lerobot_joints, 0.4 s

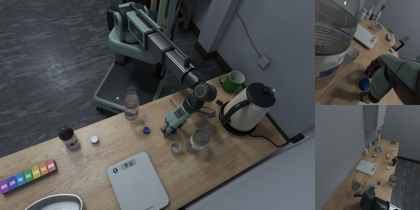R joints -47 101 126 130 -37 -98 83, 582 409 16, 0 0 -100, 74 -67 0, 48, tips 15 15 124, 24 78 125, 6 77 125, -10 42 62. Torso joints 406. Camera 983 364 840, -51 -6 -86, -31 94 12
{"j1.pos": -46.9, "j2.pos": 100.8, "j3.pos": 126.1, "j4.pos": 130.2, "j5.pos": -37.4, "j6.pos": -97.9, "j7.pos": 83.0, "grip.pos": 50, "thumb_x.pos": 15.1, "thumb_y.pos": 14.6, "thumb_z.pos": 124.4, "index_x.pos": 23.8, "index_y.pos": 77.8, "index_z.pos": 125.3, "middle_x.pos": 6.0, "middle_y.pos": 77.3, "middle_z.pos": 124.9, "ring_x.pos": -9.8, "ring_y.pos": 41.6, "ring_z.pos": 62.4, "t1.pos": 406.2}

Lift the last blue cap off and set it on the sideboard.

{"j1.pos": -46.8, "j2.pos": 104.9, "j3.pos": 125.7, "j4.pos": 129.8, "j5.pos": -37.3, "j6.pos": -98.4, "j7.pos": 76.7, "grip.pos": 50, "thumb_x.pos": 15.2, "thumb_y.pos": 15.7, "thumb_z.pos": 124.4, "index_x.pos": 23.9, "index_y.pos": 78.1, "index_z.pos": 125.3, "middle_x.pos": 6.0, "middle_y.pos": 77.6, "middle_z.pos": 124.7, "ring_x.pos": -9.8, "ring_y.pos": 40.3, "ring_z.pos": 65.3, "t1.pos": 406.2}
